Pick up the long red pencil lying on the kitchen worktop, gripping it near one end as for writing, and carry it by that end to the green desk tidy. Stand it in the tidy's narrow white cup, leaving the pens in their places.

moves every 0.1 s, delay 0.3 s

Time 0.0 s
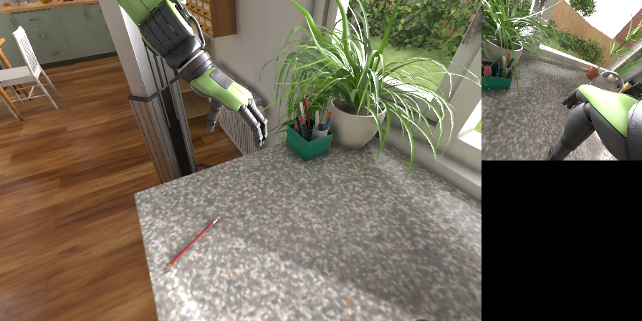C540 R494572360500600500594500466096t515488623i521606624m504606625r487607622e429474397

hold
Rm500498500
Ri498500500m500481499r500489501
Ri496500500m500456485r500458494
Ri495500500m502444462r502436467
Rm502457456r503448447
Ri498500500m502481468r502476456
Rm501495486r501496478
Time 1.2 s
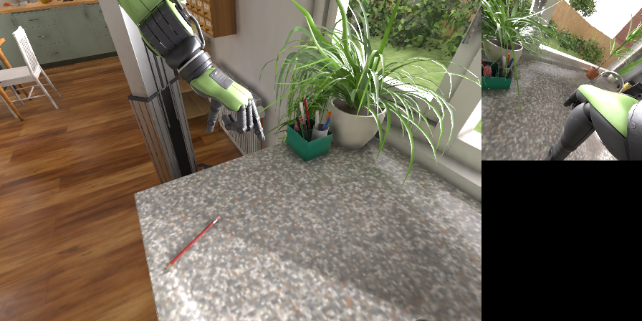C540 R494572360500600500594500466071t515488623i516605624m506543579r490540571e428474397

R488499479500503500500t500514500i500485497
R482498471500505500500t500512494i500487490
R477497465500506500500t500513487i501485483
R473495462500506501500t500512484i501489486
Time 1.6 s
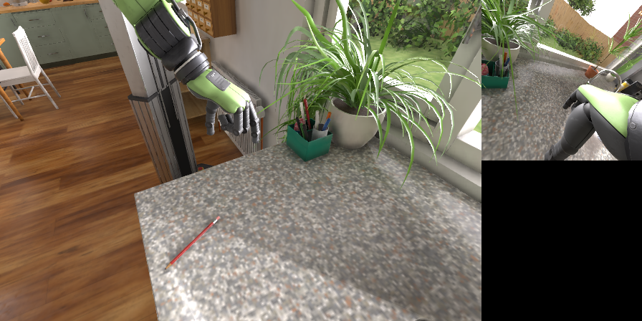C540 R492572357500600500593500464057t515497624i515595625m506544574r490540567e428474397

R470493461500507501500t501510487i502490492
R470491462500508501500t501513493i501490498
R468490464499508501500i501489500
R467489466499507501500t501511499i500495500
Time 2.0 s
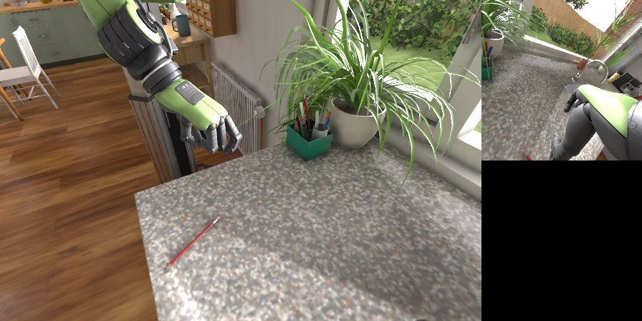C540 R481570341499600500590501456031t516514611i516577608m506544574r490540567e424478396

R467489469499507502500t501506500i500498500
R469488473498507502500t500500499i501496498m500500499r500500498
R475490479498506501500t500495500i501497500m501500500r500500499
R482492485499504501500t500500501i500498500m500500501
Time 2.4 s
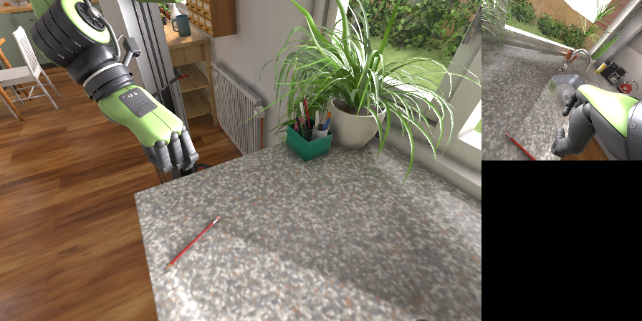C540 R466566326498600500584501446014t517526606i517567608m506544574r490540567e420482396

R489495491t501503501m500500501r500500501
R496498496
Rt500504498i501496498m500500499r501500500
Rt501508496i502490496m500500497r500500497
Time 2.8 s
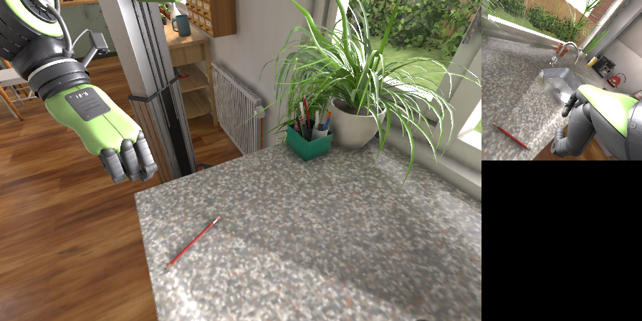C540 R456562318497600499580502440013t517526607i518564608m506543574r490540565e418484395

Rt500501500i500501501m500501500r500499500
R500501500i499504502m500500501r500500501
R500504500
R500509500e500508500
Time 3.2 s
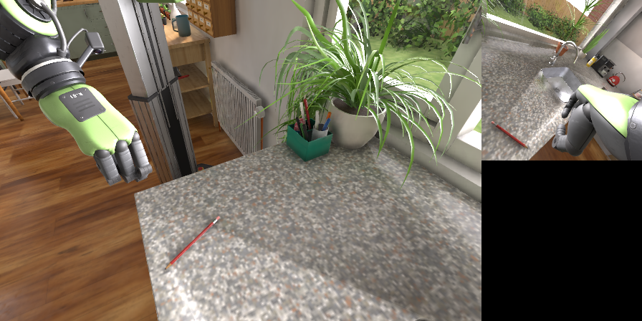C540 R455561318496600498580502439003t518533605i519559605m506543573r490540564e418485395

R500514500t500499500e500513500
R500518500e500519500
R501521500e500520500
R501525500e499522500
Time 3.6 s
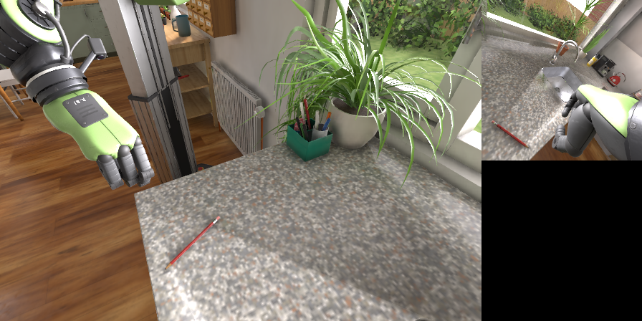C540 R455565318496600498580502439009t518530606i518565608m506543574r490540566e418487395

R500527499e499523500
R500526499500500500500e499523500
R500525499e499522500
R501523500e500522500
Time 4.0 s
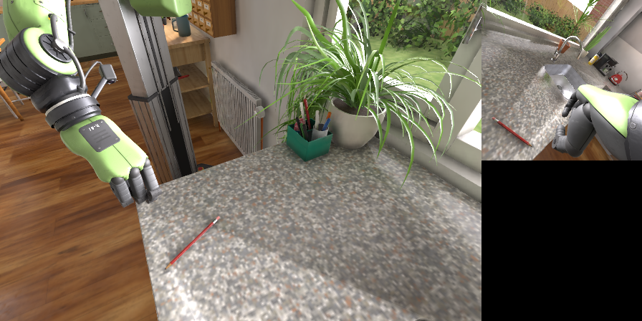C540 R455575318496600498579502439009t518530606i518565608m506543574r490540566e418496395

R501523499e500522500
R501523499e500522500
R500523499e499522500
R500522499e499522500
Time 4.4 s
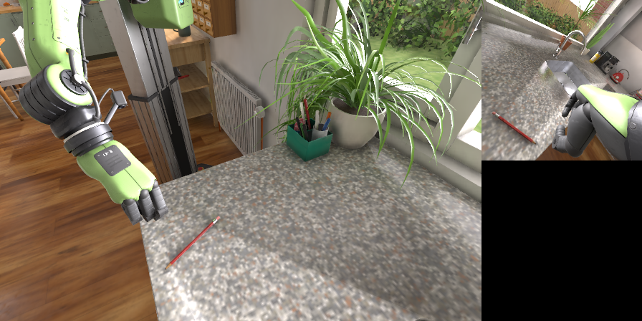C540 R455585318496600498579502439009t518530606i518565608m506543574r490540566e417506395

R500522499e500522500
R501522499e500522500
R501522499e500522500
R501523499e500522500
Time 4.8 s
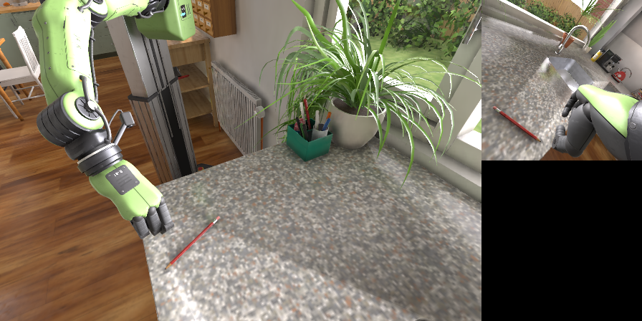C540 R455595318496600498579502439009t518530606i518565608m506543574r490540566e417516395

R500523500e499522500
R500523499e499522500
R500523499e500522500
R500523499e500522500
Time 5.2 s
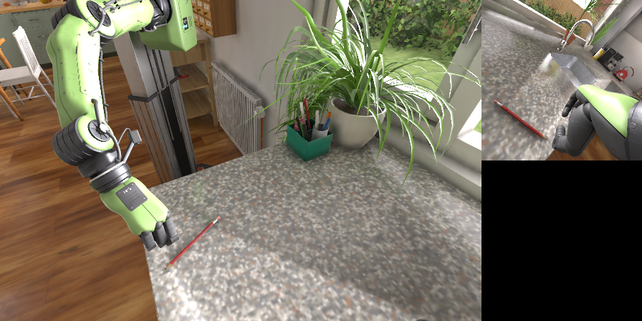C540 R455605318496600497579502439009t518530606i518565608m506543574r490540566e418526395

R501522499e500522500
R501523499e500522500
R501522500e500522500
R500519500e500522500
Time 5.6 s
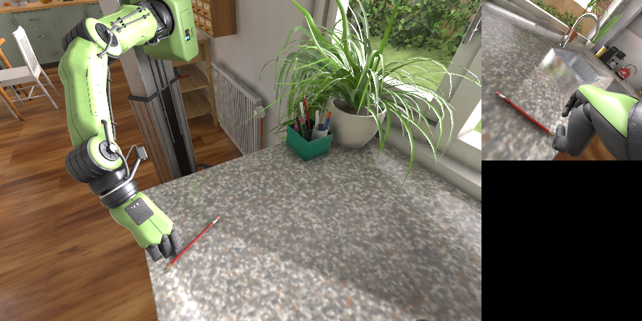C540 R455615318496600498579502439009t518530606i518565608m506543574r490540566e418536395

R500514499e500518500
R500509499e500511500
hold
hold
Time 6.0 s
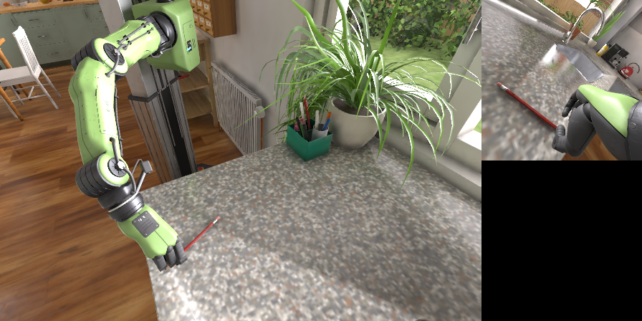C540 R455624318496600498580502439009t518530606i518565608m506543574r490540566e418546395

R500505501499501500500
R499510500497502501500
R499513499497502501500
R500514500497502501500
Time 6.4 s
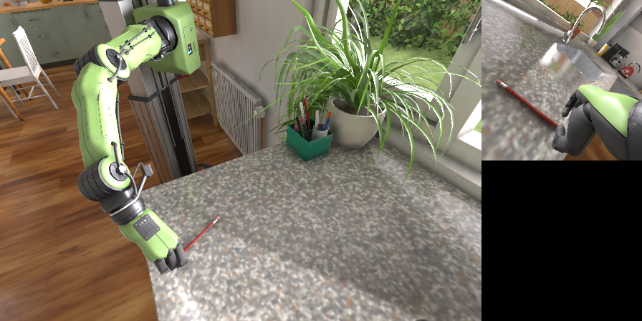C540 R455626318496600498579502439009t518530606i518565608m506543574r490540566e418549395

R500511501497502501500
R500508501497502501500
R500504501
R499503501500500501500
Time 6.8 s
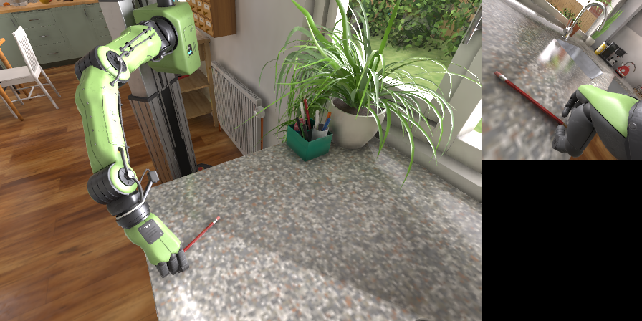C540 R455631317494600494577500437009t518530606i518565608m506543574r490540566e418550395

hold
hold
Rt500504500i500497501
Rt500505500i501496501
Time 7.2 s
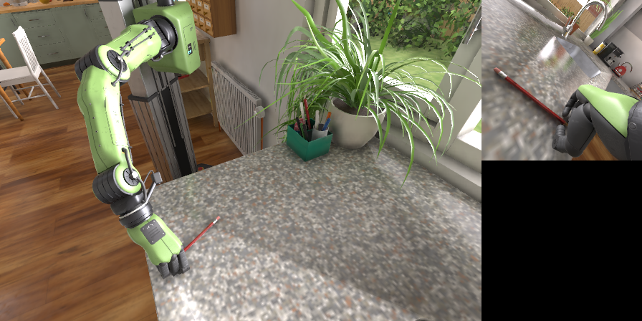C540 R455632317493599491577500436009t518530606i518565607m506543574r490540566e418550395

hold
Ri501496501
Ri500496501
Rt500501500i500496501
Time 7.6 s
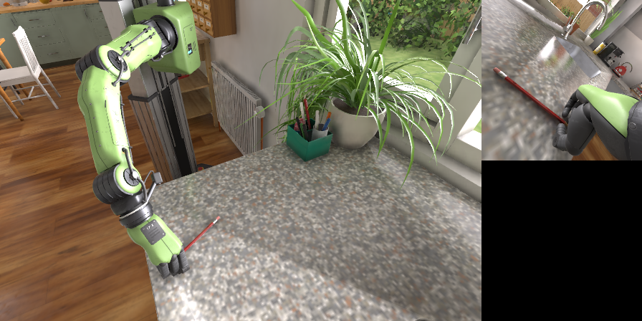C540 R455632317493599491577500436005t518533606i518562607m506543574r490540566e418550395

Rt500502500i500495500
R499503501t500502500i500495500
Rt500503500
Ri501496501
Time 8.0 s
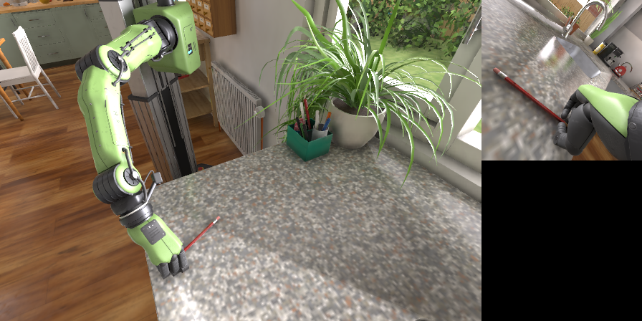C540 R455632317493599491577500436001t518535606i518559608m506543574r490540566e418550395

Rt500503500i501496501
Rt500500499i500498499r500500499
Rt500501498i500497498m500500498r500500498
R499500501502499500500t500504498i500495498m500500497r500500497
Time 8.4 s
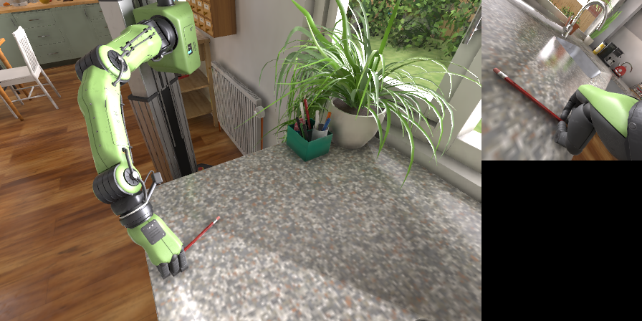C540 R455632317493599491577500436000t518537607i519556608m506543574r490540566e418550395

R499495501502498499500i501496499
R499490500503498498500t501505498i501496498m500500497r500501498
R500485500504498499500t501505497i501495497r500501498
R500480500505497499500t501506497i501494497m500500498
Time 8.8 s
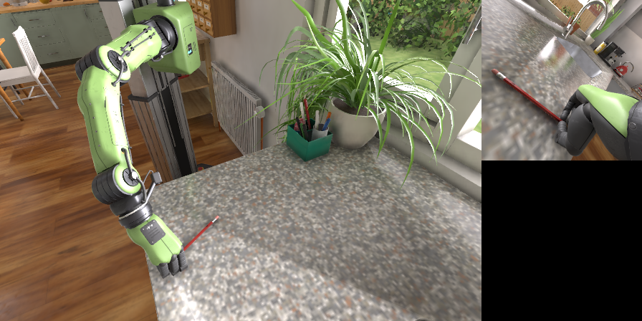C540 R455632317494600493577500436000t517537606i519554608m506543572r490540564e418550395

R501477500505497499500i501494496m500500498r500500498
R500479500504497499500t500507497i501493496
R500484501503498500500t501507497m500500497r500500497
R500491501502499500500t500506497m500500497
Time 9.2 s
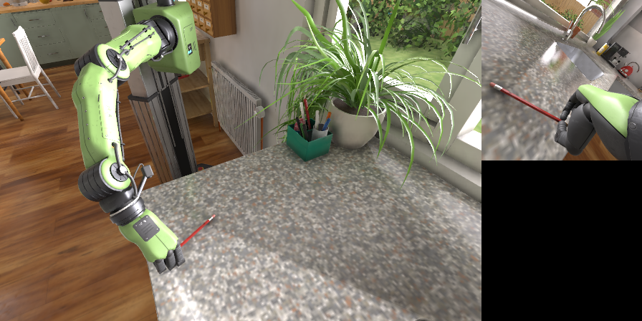C540 R455625318496600499579502439000t518538606i519554608m506544570r490541562e418549395

Rt501506497m500500497r500501497
Rm500500497
Rm500501498r500501498
hold
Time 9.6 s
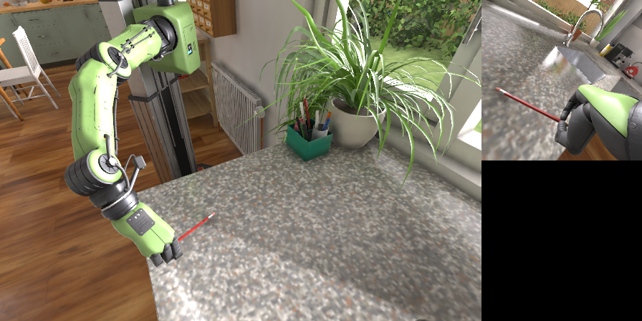C540 R455619318497600502581504441000t518538606i519554608m507544566r490541559e419548395

hold
R502497501499498498500
R505493501498496496500m500501499r499501499
R508489502497494493500
R510486504495492490500
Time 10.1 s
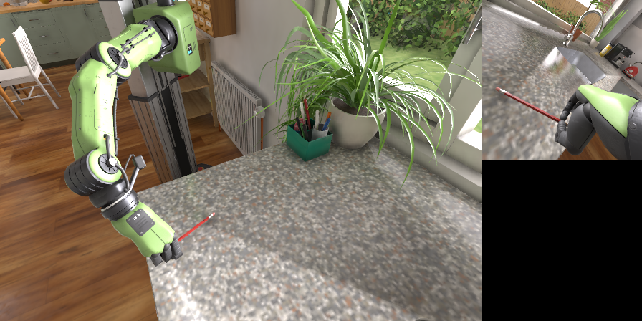C540 R455619318497600502581504442000t518538606i519554608m507544564r490542557e419548396

R511484506494490488500
R513483507493489487500
R514484508493489486500
R515484509493490486500
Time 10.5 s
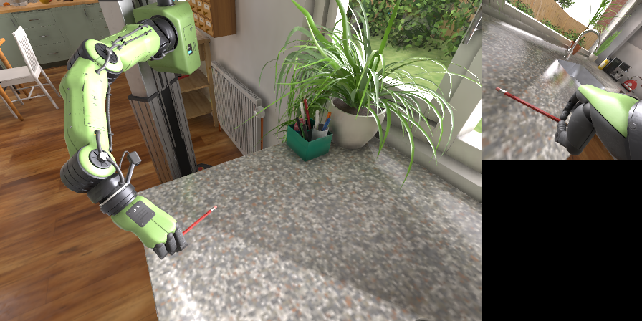C540 R459614318509600496586490451000t518538606i519554608m507545563r489543556e414547396

R515484509492490486500
R515485510492490487500
R516486511492490487500
R517486512492491486500
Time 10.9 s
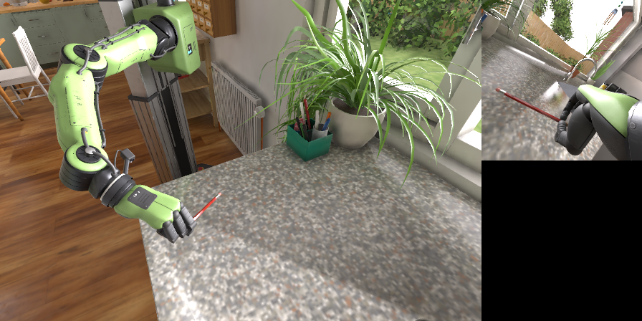C540 R466606321530595487589468467000t518538606i519554608m507545563r489543556e405549397

R517487513492491486500
R517487514491491486500
R518487514491491486500
R518488515491492486500
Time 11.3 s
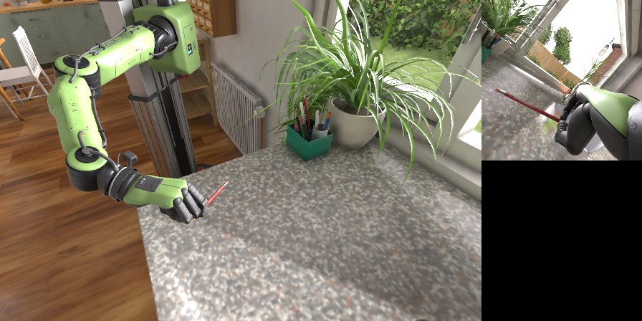C540 R474600325550585481584448485000t518538606i519554608m507545563r489543556e399555398

R519488516491492486500
R520488517490492486500
R520488518490493486500
R521487519490493486500
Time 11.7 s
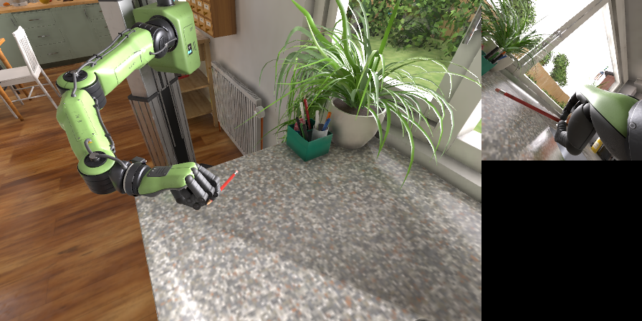C540 R483594331568570477572431505000t518538606i519554608m507545563r489543556e397563399

R521487520490493486500i502492495
R522487522490494485500
R523488523489495485500
R524487526489495486500
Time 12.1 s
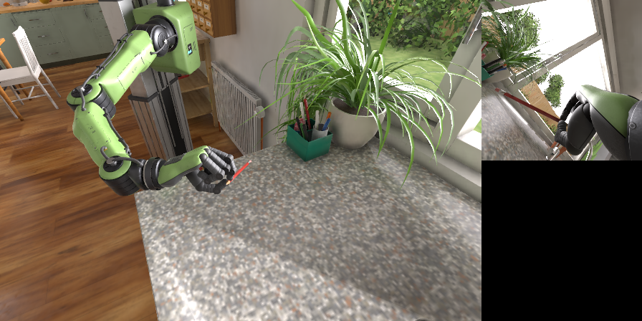C540 R493587338583550476556420524000t518538606i519554608m507545563r489543556e399573400

R525486528489496486500
R526485530489497486500
R529485533488499487500t501507497i500492494
R531484537488501487500
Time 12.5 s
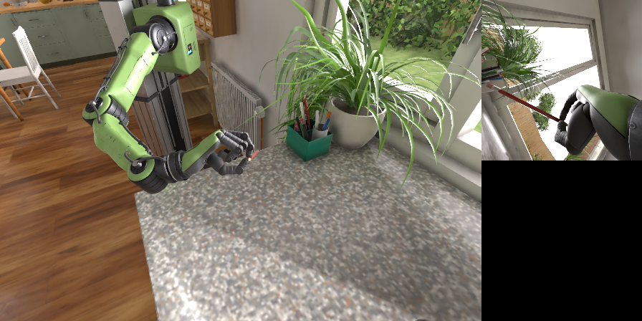C540 R504581349593528476536416542000t518538606i521554608m507545563r489543556e404583401

R532484539489503489500
R532484540491506493500i502491494
R530486540493509497500t501508496
R527490540495512500500t501510495i502490493
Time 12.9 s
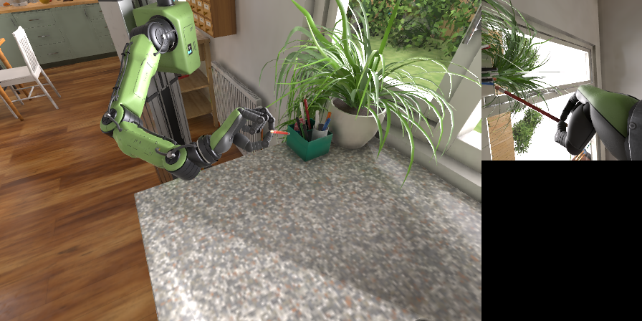C540 R518573363596505473520420557000t518538606i519554608m507545563r489543556e410592404

R521499534497514504500t501511494i502488492
R514507527498514507500t501513494i502487491
R507511520499512507500t502513493i502486490
R503510514500509506500
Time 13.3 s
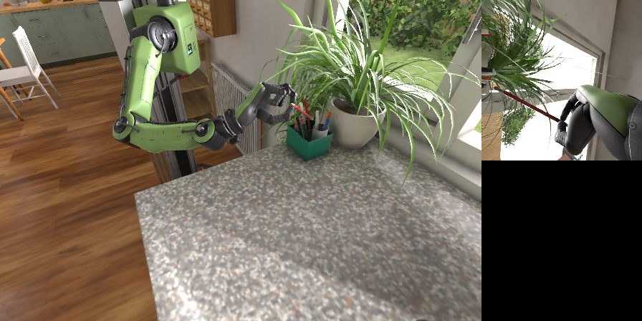C540 R531568379591499459526426561000t518538606i520554608m507545563r489543556e415600408

R501507508500505504500
R500504504500502503500
hold
hold
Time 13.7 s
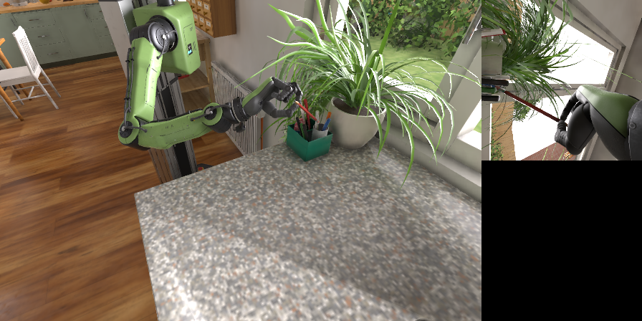C540 R534572386583506445543430556000t518538607i519554608m507545563r489543556e415606411

R500500500500500500500
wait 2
R503504504501504501500
R505508508502507503500
R505510511502508504500
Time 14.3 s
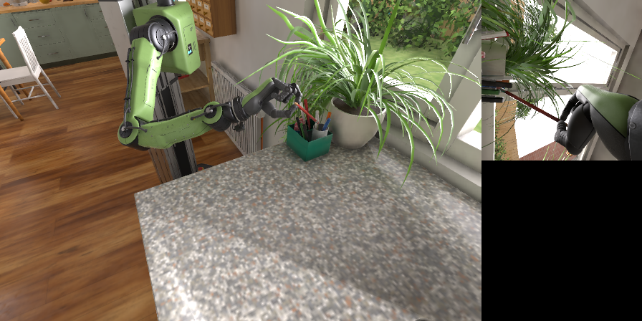C540 R534573386582508444545430556000t519538607i519554608m507545563r489543556e415606412

R505511512502509505500
R506511512502509505500
R506510513502509505500
R507509515501508506500
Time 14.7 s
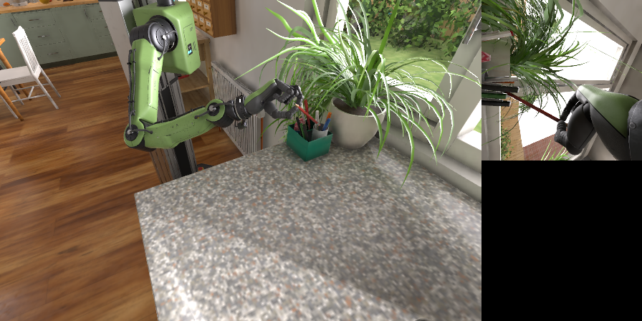C540 R535576389577512437552431550000t519538607i519554608m507545563r489543556e417611415

R508508516500508506500
R510506516498508507500
R513505515497507509500
R515505514495506510500
